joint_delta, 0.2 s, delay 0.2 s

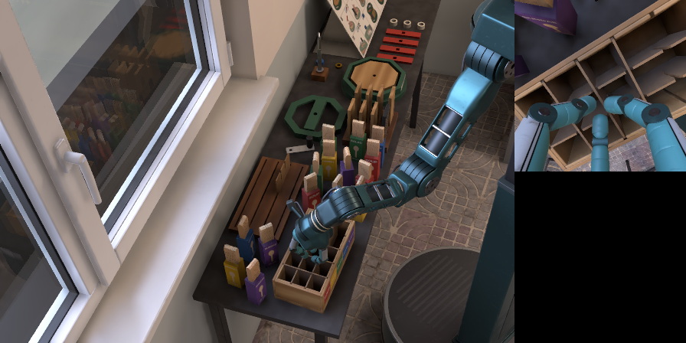R joints -87 33 83 -27 -81 -156, 181 518 108, 15 -3 -99, -56 -82 -6, 13, tips 0 -14 153, 12 7 152, -13 8 153. Torso joints 656. Base. Camera -586 1179 1527, 56 -39 -73, -64 -76 -9

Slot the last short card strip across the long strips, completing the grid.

R532519530499446501513t500493500i506504501m495503500 B500500500
